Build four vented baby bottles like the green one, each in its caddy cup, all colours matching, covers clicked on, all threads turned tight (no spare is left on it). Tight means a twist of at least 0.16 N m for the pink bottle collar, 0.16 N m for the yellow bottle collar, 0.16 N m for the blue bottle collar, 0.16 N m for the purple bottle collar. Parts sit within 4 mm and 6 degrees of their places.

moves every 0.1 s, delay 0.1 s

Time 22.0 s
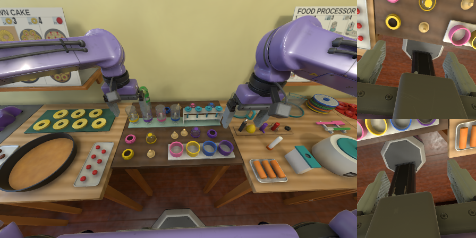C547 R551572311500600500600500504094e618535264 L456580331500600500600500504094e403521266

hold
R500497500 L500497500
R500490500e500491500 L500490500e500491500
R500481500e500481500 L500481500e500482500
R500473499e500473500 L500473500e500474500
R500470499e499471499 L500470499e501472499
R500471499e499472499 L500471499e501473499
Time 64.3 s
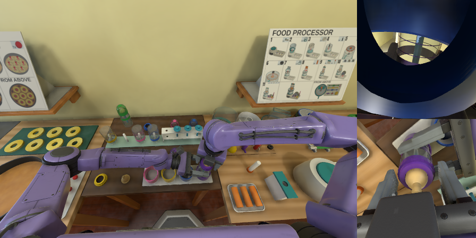C547 R531626301500600500404500528066e612555287 L534635300598514488512499599057e403599290

R500500499500428500500
R499500500500434500500
R500500500500445500500
R499500500500463500481e502509501
R500500500500480500500
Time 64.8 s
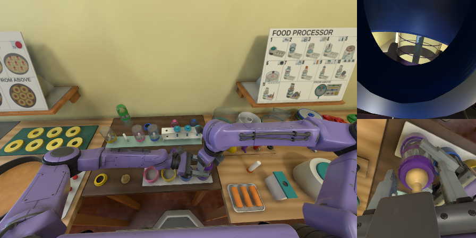C547 R531626301500600500426500433066e613562288 L534635300598514488512499599057e403599290

hold
hold
R500500500501508500500
R500500500501522500500
R500501500501539500500e500492499
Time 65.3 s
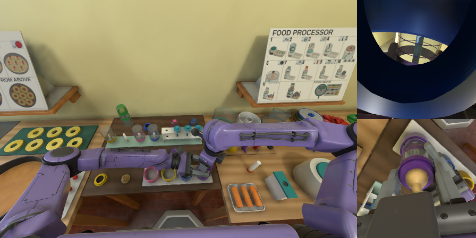C547 R531626301500600500437500422055e613563288 L534635300598514488512500599057e403599290

R500501500500555500500
R500501500500564500500
R500501500500569500500e498484498
R500501500500570500500
R500501500500571500500e496485498
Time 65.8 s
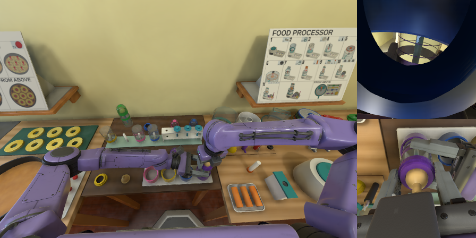C547 R531626301500600500401500488055e613557287 L534635300598514488512499599057e403599290

R500501500500571500500
R499501500500571500500e495483498
R499501500500570500500
R499501500500570500500e494482497
R499501500501570500500
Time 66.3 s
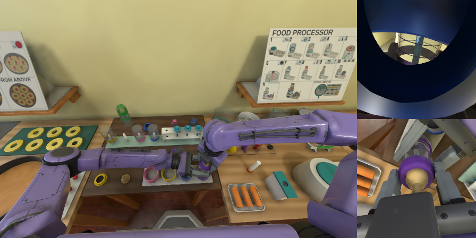C547 R531626301500600500441500581055e611550286 L534635300598514488512500599057e403599290

R499501500501571500500e493481496
R499501500501571500500
R499501500500571501500e491480495
R499501500500570501500
R499501500501570500500e488478495
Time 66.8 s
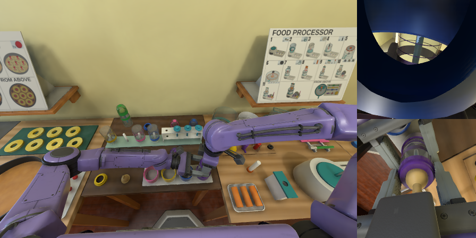C547 R531626301500600500542500591055e607541284 L534635300598514488512499599057e403599290

R499501500501570500500
R499501500501571500500
R500501501500571501500e482473490
R500501501500571500500e481474490
R500501501500570500500
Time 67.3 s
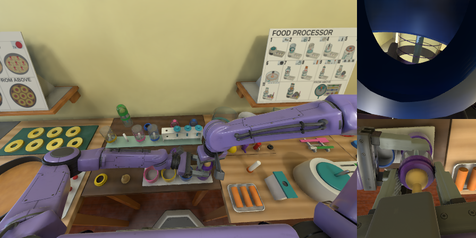C547 R531627301500600500600500508055e601530281 L534635300598514488512499599057e403599290

R500501500501570500500e475473487
R500501500501565500500
R499501499501554500500
R499500500500539500500e483485492
R499500500
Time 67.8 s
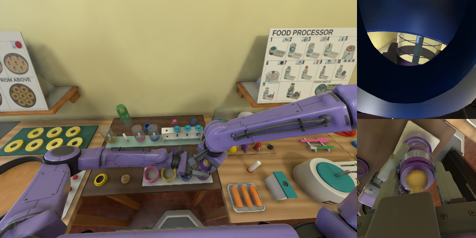C547 R531627301500600500563500423055e591519275 L534635300598514486514499599058e403598291

hold
R500500500500504501500
hold
hold
R500500500501502500513 L500500500499498500523
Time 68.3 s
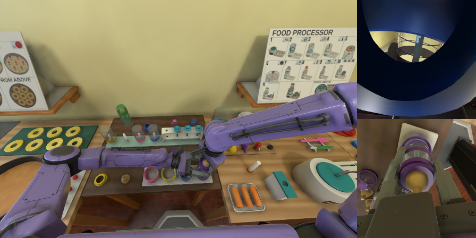C547 R531627301500600500550500413055e589518275 L534635300598514486514499599057e404598291

hold
R500500500 L500500500
R500500500500501500500
R500492500 L491499502
R500479500500499500500 L476497504
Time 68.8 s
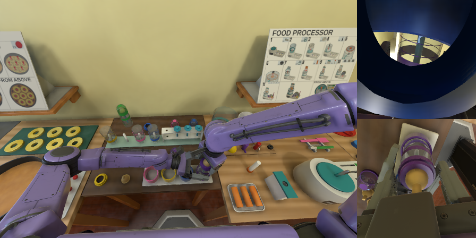C547 R531627301500600501548500413068e589517274 L534635300598514487513500599080e403599290

R497461502500490500500e518498482 L456491507508500499500
R492447505500475500500e523503485 L441482509522502496500
R480448513500459500500e513509502 L432473512541503494500
R465463526499448499500e493513526 L431466515557505492500
R452484537499444499500e471517547 L432463517567505491500
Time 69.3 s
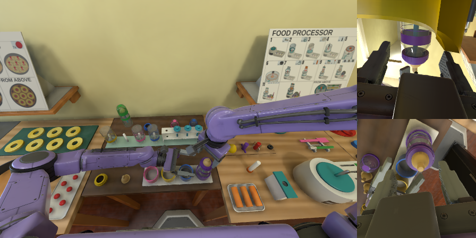C547 R529611303500600501567501426068e596518269 L516630303599513489513479597080e389592282

R443500544499446499500e459522556 L434462518572505491500
R440510546500449500508e454527555 L434462517573504491505
R441514545500452500500e451533550 L435462516574504492500
R442515544500453501500e450537545 L436461515574503493500
R442515544500453501500e448541539 L436461515574502494500
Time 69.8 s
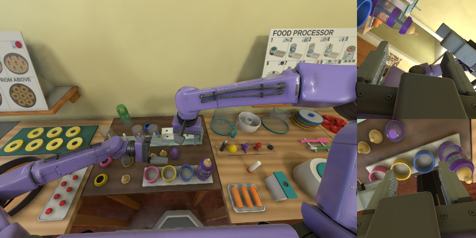C547 R506609320501600500600499496068e580527290 L488614310599509495510405530085e373586258

R441515545500453501500e446544533 L436461516574501495500
R440516545501452501500e442546526 L436461517574501496500
R441516545501453501500e438549519 L435460517575500496500
R441516544501453501500e432551510 L436460516575500497500
R450518539501459500500e435549501 L442463514568499498500
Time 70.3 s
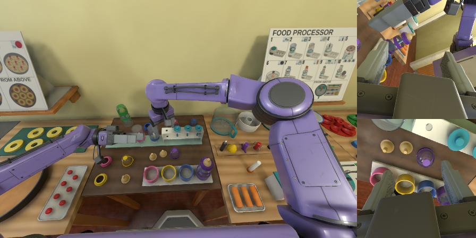C547 R481615339501600499579500561076e555545304 L460597317600504501504430428085e368579243

R462519528501469500500 L452470512556499499500
R477517517501481501500 L467479508538499499500
R489510508 L484489504520499499500
L496495501
hold
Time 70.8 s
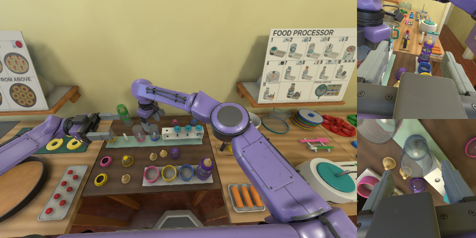C547 R466621351500600499546501589076e535561303 L441586321600500505505499400085e368575238

R500500500501500500500 L500500500500500500500
hold
hold
hold
R501513500
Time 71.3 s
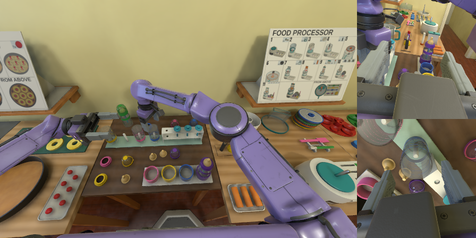C547 R466621351500600500546500589076e535561303 L441586321600500505505500400085e367575238

R501524499
R500533499
R500530500
R500521500
R500509500500500500478
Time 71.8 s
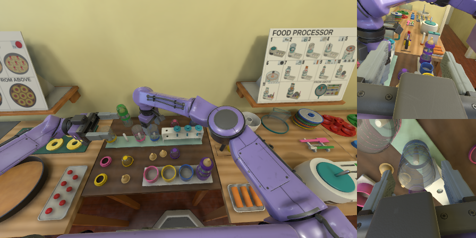C547 R465631351500600500546500589076e534565303 L440586321600500505505500400085e367575237

hold
hold
hold
R500497500
R500484500500500500496
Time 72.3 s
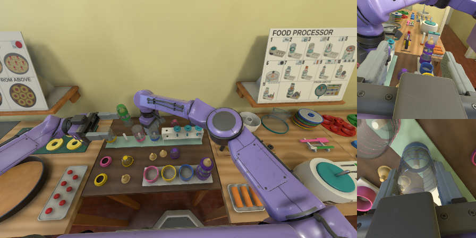C547 R465633351500600500546500589057e534566303 L440586321600500505505500400085e367575238

R500466500e503486498
R501445499500500501500e507477498
R503433497500500505500e515468500
R508433491499500514500e545465506
R514442484499500525500e576471511
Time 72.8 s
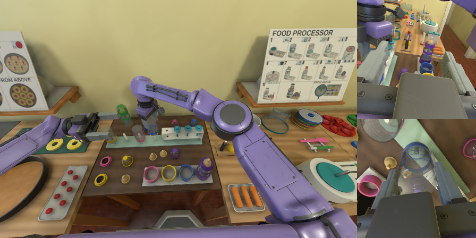C547 R466615350497600500546501589057e536559303 L441586321600500505505500400085e367575238

R519458479498500535500 L502499500
R522471476497499539500
R523481475497499541500
R522484475497499541500e592540491
R522485475497500541500e585551483
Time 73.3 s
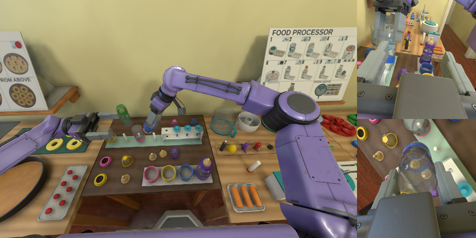C547 R473599341448586498538525589057e573554306 L440585321600500505505500400085e367575237

R523484476497499541500 L502500500
R524483476498499541500 L516500500
R525482476498499541500 L533500501
R526482476498500541500 L553499502
R527483477497500539500e536563456 L566499503
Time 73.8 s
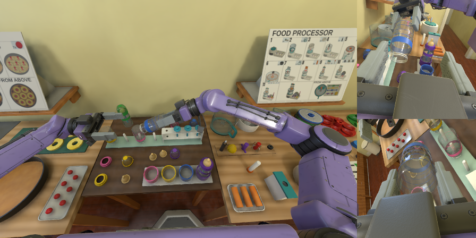C547 R483591331409541495516545588057e605577296 L447586322600500505505500400085e367576239

R524486481498500534500 L574499503
R519489486498500526500 L575500503
R511493492499500516500 L564500503
L548500503e510513529
R501499499500500503500 L527499502
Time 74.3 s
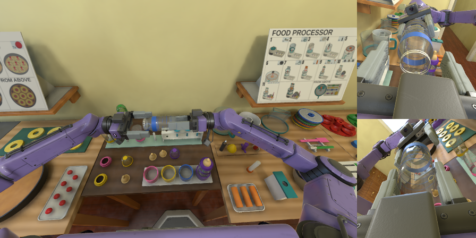C547 R492586324400502495496550587057e615597281 L477586323600500504504500400085e370581253

L512500500
hold
R500500499
hold
L500500500500500500469
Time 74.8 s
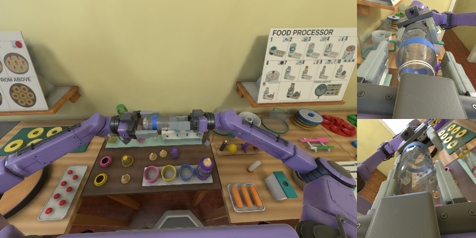C547 R492585324400500495496550587057e616598280 L482585323600500505505500400085e372583258

hold
hold
hold
R500500499500500500519
L500499500500500500495
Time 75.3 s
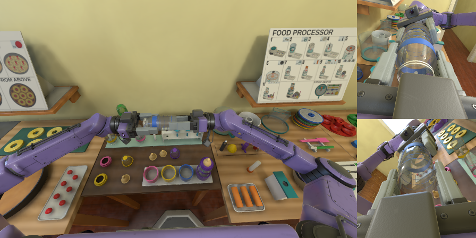C547 R492585324400500495496550587057e616598280 L482585323600500505505500400058e372583257

R500500500
hold
R502500500 L500500500
R516500501500500499500
R530503503500500497500 L500501500500500501500
R530512510501500485500 L499505497500500505500
